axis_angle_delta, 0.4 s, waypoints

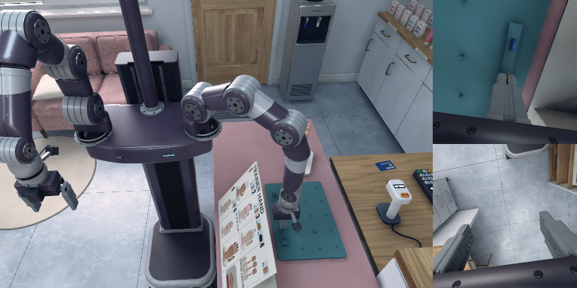R 343 -230 409, 0 0 -100, 0 100 0, 94. L 231 481 41, 0 -1 -100, -1 -100 1, 1. Base. Camera 834 220 1105, -71 1 -70, 4 100 -3

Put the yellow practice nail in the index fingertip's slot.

right position: 0.0 0.0 0.0; rotation: 0.82 -0.58 -0.03 0.1
left position: -8.9 3.8 11.4; rotation: -0.03 -0.02 -1.00 5.2; gripper: 0.0
